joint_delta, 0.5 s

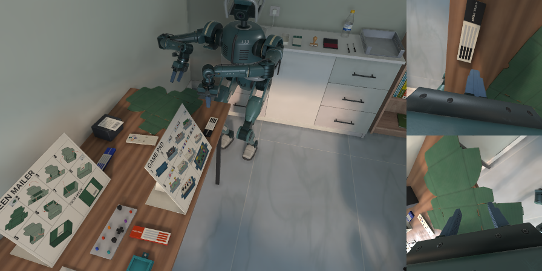R joints 77 57 -69 129 64 -105 158, 427 -252 102, 39 -21 -90, -92 2 -40, 60. L joints 99 16 -95 72 98 -91 72, 536 59 100, 0 1 -100, 28 -96 -1, 0. Torso joints 262. Base. Camera 1617 729 1048, -61 -40 -68, -54 84 -1

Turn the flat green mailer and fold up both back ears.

R447538474555402553530500 L500500500500500500500501 B500500500
